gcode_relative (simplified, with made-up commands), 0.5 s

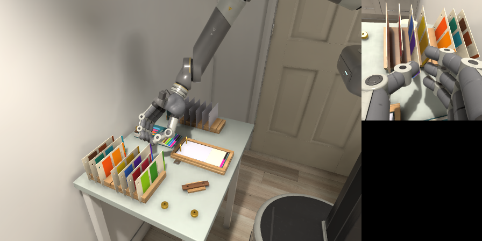R 713 300 121, 30 66 -69, 95 -26 17, 8, tips 0 -16 175, 30 13 178, 0 15 179, -30 14 178. Base. Camera 369 869 599, 32 -79 -53, -93 -37 -1

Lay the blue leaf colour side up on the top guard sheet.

G91 G1 X-0.2 Y0.6 Z-7.7 A0.0 B-0.1 C0.3 S7.9
